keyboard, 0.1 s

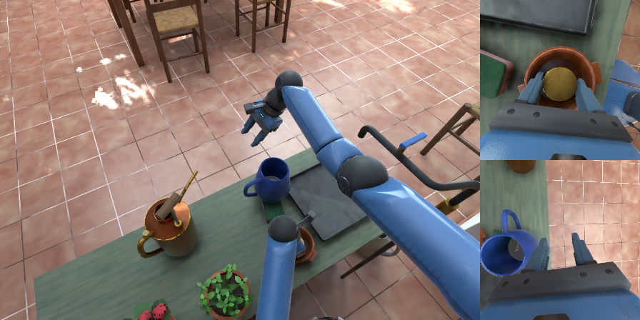R 24 683 562, -45 89 -9, -56 -21 80, 46. L 163 877 266, 28 95 13, 44 -1 -90, 62. Camera 902, -1 82 57, 100 2 0

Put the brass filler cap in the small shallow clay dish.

L> f1 x12
